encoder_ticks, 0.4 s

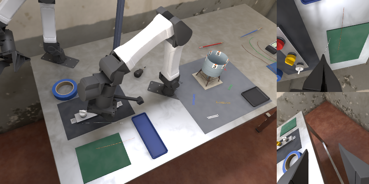R joints -54 -12 142 53 31 103, 311 -360 927, 68 52 -51, 47 -85 -24, 75. L joints 36 7 106 49 90 -34, 350 122 882, 25 -17 -95, 92 36 17, 0. Camera 687 308 1558, -59 -15 -79, -32 95 6
1431,1911,3664,2647,2399,3223,75,2456,2126,3259,2607,3076,1662,0

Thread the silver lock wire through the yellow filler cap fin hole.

1431,1911,3664,2647,2399,3223,75,2620,2092,3301,2561,3149,1641,0
